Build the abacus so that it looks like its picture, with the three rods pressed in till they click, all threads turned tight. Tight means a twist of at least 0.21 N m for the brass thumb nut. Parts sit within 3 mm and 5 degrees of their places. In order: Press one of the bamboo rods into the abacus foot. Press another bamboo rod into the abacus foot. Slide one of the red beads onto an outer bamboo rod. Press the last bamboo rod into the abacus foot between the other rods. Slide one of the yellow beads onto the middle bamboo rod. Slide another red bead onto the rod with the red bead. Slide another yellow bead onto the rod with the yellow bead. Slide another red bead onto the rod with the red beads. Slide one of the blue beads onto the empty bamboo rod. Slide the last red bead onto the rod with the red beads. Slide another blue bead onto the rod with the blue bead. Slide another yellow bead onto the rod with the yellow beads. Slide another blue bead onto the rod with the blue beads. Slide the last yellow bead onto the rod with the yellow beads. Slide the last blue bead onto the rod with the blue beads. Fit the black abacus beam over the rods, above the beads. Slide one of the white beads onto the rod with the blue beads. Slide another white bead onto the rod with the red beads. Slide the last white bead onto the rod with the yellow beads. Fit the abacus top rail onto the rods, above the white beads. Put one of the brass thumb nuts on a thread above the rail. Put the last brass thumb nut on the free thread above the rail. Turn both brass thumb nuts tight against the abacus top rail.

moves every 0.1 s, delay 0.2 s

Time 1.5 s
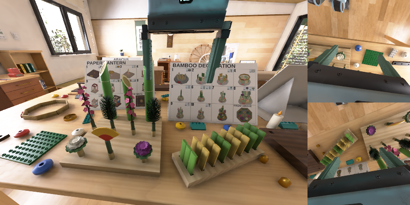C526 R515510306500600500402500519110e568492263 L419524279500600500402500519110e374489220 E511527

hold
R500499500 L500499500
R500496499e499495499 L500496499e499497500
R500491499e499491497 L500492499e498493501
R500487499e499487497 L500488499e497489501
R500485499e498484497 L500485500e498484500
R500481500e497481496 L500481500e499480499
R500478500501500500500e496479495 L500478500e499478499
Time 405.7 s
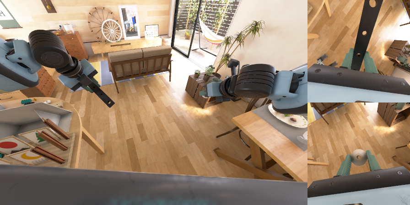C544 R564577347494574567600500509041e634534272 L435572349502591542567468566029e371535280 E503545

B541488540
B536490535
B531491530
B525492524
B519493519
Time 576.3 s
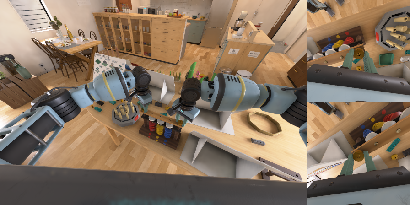C544 R538613330500600500430501572029e607547298 L489612351500600500449500586027e422562312 E503545

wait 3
L500501500
hold
hold
L500501500500514500500
L500501500500525500500
L500501500499520500500
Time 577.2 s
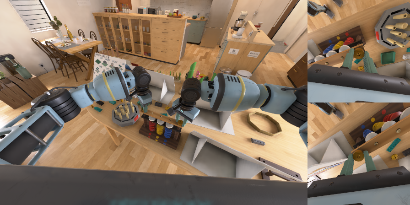C544 R538613330500600500430501572029e607547299 L489612351500600500453500588027e422562312 E503545

hold
hold
hold
R499500501500500501517 L500501500500501500517
hold
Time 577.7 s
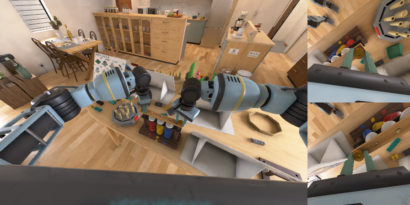C544 R538613330500600500430501572029e607547299 L489612351500600500473500596029e422561312 E503545

hold
hold
hold
hold
hold
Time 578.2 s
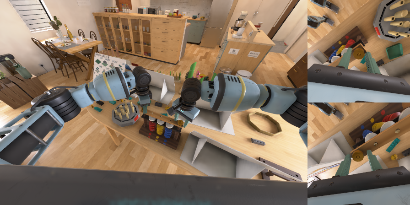C544 R538613330500600500430500572046e607548298 L489612351500600500473500596045e422561312 E503545

hold
R500489500 L499490500e498492502
R500471500 L499472500e498483503
R501459496 L496461496e494480502
R504458491500500499500 L490463490
R507464483 L482470483
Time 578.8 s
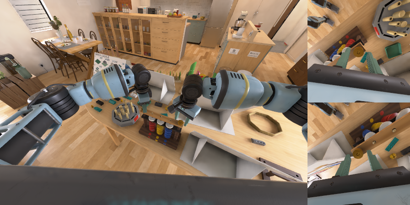C544 R538607329499600500430500572046e607545298 L489607351500600500474500596046e422558312 E503545

R510469474 L477471479
R512473467e519484485 L474473477e469482491
R513474465e519484483 L473474475e467477489
R511480472 L479480480e475483490
R506492486 L490491490
